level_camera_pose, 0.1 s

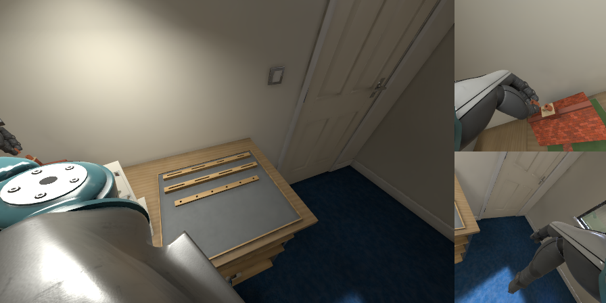R 407 309 59, 0 100 0, 68 0 73, 96, tips 15 -12 123, 21 106 124, 4 106 125. L -733 349 404, -4 100 6, 65 7 -76, 3, tips 14 -37 124, 24 -56 125, 7 -54 125. Base. Head 43 41. Camera 617, 0 66 75, 100 0 0
R602577265500600500568500573096t500500500i500500500m500500500 L317587351496600506565507424003t500500500i500500500m500500500 B500500500 E500500

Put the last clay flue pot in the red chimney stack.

L317591351495600505565507424000t501491497i498508497m500502499 E499500
